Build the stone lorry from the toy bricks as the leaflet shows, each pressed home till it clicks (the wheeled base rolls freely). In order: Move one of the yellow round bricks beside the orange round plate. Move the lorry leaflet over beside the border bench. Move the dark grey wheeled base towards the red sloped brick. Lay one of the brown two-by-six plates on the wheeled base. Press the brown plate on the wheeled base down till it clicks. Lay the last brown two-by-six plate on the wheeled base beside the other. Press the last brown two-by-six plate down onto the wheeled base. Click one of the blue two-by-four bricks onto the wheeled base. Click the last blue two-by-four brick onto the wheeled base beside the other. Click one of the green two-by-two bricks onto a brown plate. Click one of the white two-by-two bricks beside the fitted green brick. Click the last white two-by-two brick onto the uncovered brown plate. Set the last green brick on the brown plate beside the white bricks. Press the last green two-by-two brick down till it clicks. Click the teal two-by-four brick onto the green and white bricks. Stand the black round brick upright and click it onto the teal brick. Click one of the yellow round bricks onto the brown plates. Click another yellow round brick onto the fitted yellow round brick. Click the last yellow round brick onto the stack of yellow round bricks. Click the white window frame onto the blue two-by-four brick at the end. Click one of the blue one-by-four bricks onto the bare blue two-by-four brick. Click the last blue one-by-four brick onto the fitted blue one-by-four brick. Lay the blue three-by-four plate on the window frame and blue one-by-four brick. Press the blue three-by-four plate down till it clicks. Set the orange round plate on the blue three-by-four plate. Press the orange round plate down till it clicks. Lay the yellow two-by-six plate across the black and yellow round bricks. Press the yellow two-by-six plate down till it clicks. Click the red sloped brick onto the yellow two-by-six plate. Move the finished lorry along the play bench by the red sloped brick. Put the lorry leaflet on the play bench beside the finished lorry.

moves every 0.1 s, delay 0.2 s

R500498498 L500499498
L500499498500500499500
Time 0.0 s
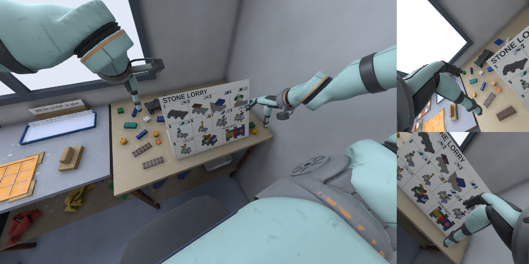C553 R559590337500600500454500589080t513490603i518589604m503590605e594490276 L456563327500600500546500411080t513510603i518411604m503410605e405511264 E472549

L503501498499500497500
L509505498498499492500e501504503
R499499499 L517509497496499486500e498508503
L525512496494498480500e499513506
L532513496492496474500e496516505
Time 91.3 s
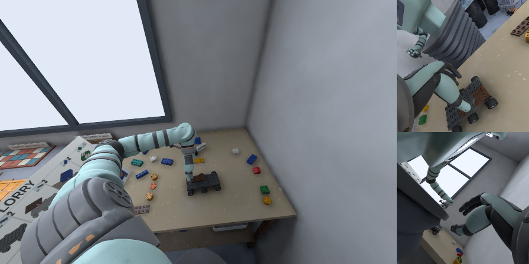C539 R545616242456550575475414543035t513516604i518563606m504564605e547607133 L480634335500600500485500599030t513491593i513433591m505463563e415580327 E540535

L456508478499501501500i500503499m500500499
L457509478t500500499i500501500m500501500
L457510478500502500500t500499500i500502500
L457512479t501496499i501505499m500500498
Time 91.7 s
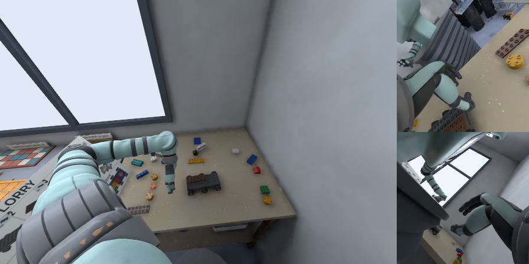C538 R545616242456550575475414543035t513516604i518563606m504564605e547608134 L460637326500600500486500599023t513486591i513436591m505463562e400574316 E540535

L457514479499501501500t500501500i500499500m500499500e478496467
L458515479499501501500t501501500i500498500
L461514480500501501500m500500501
L466512482500501501500
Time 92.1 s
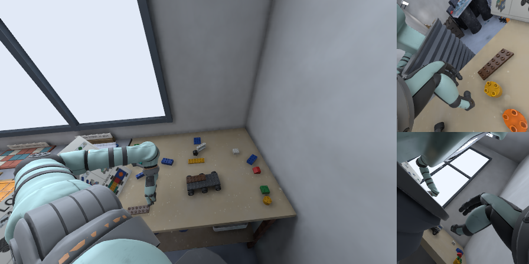C538 R545616242456550575475414543035t513516604i518563606m504564605e548608134 L441642317501600500488500599020t513484590i514439591m505463561e388570302 E540535

L476508487
L485505492t500499500
L493502496
hold
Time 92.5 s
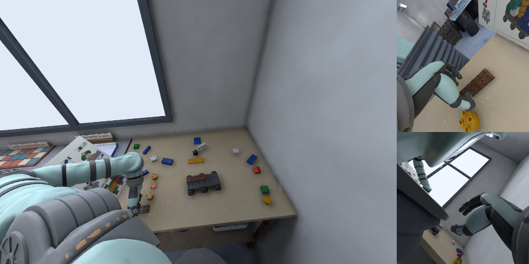C538 R545616242456550575475414543035t513516604i518563606m504564605e548607134 L428648310501600500489500599023t514486590i514436591m505463562e383569290 E540535

hold
hold
hold
hold
hold
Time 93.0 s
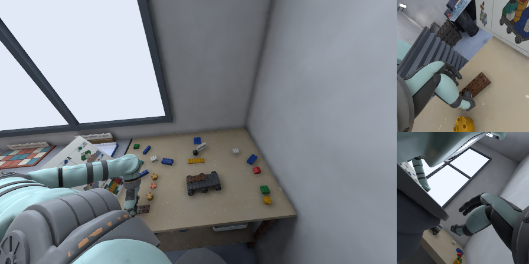C538 R545616242457550575475414543035t513516604i518563606m504564605e548607134 L425649309500600500489500599022t514485590i514436591m505463562e382569288 E540535

L502499501
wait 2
L502500502500501500500
L502502504
L502507504
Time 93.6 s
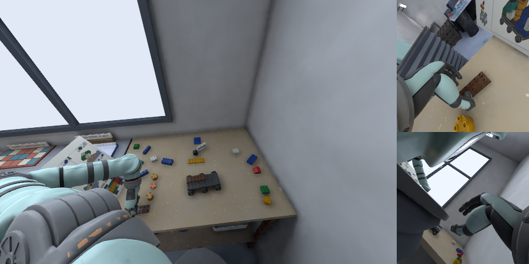C538 R545616242457550575475414543035t513516604i518563606m504564605e548607134 L425649309500600500489500599022t514485590i514436591m505463562e382569288 E540535

L501512502
L501511500
L501507500
L501503500
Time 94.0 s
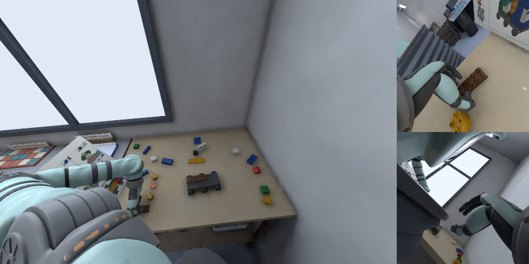C538 R545616242457550575475414543035t513516604i518563606m504564605e548607134 L425653310500600500490500599022t514485590i514436591m505463562e383573290 E540535

hold
hold
Lt500498500i500502500
Lt500496500i500505500
hold
